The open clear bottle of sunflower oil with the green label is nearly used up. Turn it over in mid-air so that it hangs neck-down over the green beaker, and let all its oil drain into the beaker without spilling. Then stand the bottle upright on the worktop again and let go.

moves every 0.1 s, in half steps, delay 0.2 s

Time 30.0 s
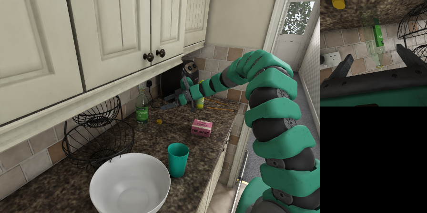C527 R507612479411544516483500402110e585546425

done
